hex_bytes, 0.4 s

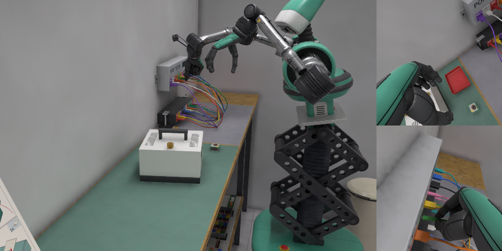R -7 339 1802, -34 93 11, 40 4 92, 0, tips 11 44 122, 16 56 127, 7 45 62, -11 43 56, -22 42 51. L 128 230 1405, 0 100 0, 98 0 -22, 61, tips 15 -9 125, 21 -85 126, 4 -85 125, -12 -86 122, -27 -87 110. Base. Camera 538, 0 30 95, 100 -1 0

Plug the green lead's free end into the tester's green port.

7FB7E2820800800800FEB8008008008008008008008008008008008008008008008008008008008008005E08008008008008008008008008008008008008008008008047FF7FF
